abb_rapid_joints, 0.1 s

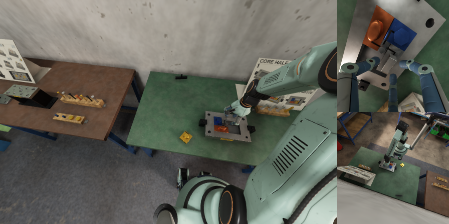R joints 15 23 117 2 32 -17, 403 -113 896, 0 -1 -100, 100 0 0, 44, tips 0 -41 146, 21 13 146, -21 13 146. Torso joints 274. Base. Camera 38 220 1506, 49 7 -87, 15 -99 0
MoveAbsJ [14.6,23.4,116.6,2.3,32.0,-16.5], vmax, fine, tool0;
g_MoveTo 43.9;
Set_thumb [0.0,-41.0,146.3];
Set_index [20.9,12.9,146.1];
Set_middle [-20.6,12.7,146.3];
Set_torso [273.8];
Set_base [0.0,0.0,0.0];

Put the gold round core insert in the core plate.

MoveAbsJ [13.0,18.4,118.3,1.8,35.3,-14.2], vmax, fine, tool0;
g_MoveTo 56.1;
Set_thumb [0.0,-37.6,146.2];
Set_index [29.9,17.8,146.3];
Set_middle [-30.0,17.6,146.1];
